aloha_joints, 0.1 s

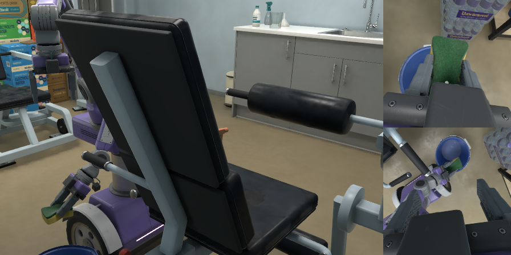R joints 14 -9 -22 97 -20 79 -11, 247 -473 948, 1 0 -100, -40 -92 0, 94. L joints -66 97 0 75 -57 -23 29, 147 -448 518, -17 -72 -68, -98 16 8, 45. Torso joints 13. Camera 1269 -1045 1257, -61 71 -34, 76 66 2
[-1.152, 1.701, 0.009, 1.307, -0.998, -0.403, 0.502, 0.48, 0.245, -0.163, -0.390, 1.698, -0.342, 1.384, -0.201, 1.00, 0.013]

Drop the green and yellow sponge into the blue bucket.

[-1.153, 1.700, 0.005, 1.307, -0.999, -0.406, 0.505, 0.45, 0.246, -0.163, -0.391, 1.699, -0.342, 1.384, -0.201, 1.00, 0.013]
